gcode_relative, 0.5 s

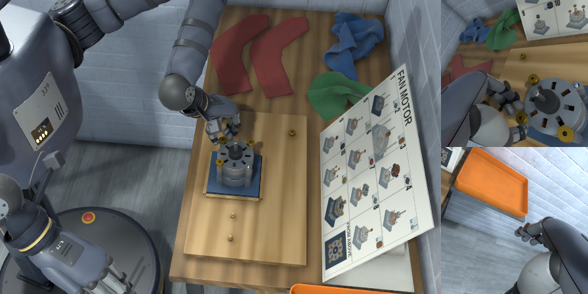R 404 -271 277, 0 0 -100, 100 0 0, 96, tips 15 -12 123, 21 106 124, 4 106 125, -13 107 122, -28 104 102. L 424 206 121, 0 0 -100, -50 -87 0, 19, tips 15 -29 125, 24 -64 125, 6 -64 125, -10 -40 66, -21 -39 59. Camera 721 -523 1049, -24 58 -78, 92 38 0

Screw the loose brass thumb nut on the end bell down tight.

T2 G91 G1 X0.5 Y0.2 Z-1.1 A0.0 B0.0 C0.0 S8.8
T2 M100 (thumb) -0.2 -5.9 0.0
T2 M100 (index) 0.0 4.9 0.5
T2 M100 (middle) 0.0 4.2 -0.1
